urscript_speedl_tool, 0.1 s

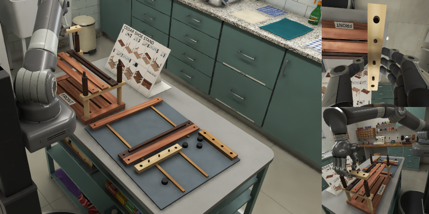R -483 807 1739, -3 100 3, -68 -5 74, 30, tips 0 -31 175, 30 22 177, 0 22 178, -30 22 178. Base. Camera 1131, 4 59 81, 100 -8 0

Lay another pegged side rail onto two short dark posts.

speedl(in_tool([0.000, -0.001, 0.025, 0.00, 0.00, 0.00]), a=5)
rq_move(229)
set_thumb([0.000, 0.000, 0.000])
set_index([0.000, 0.000, 0.000])
set_middle([0.000, 0.000, 0.000])
set_ring([0.000, 0.000, 0.000])
set_base([0.000, 0.000, 0.00])
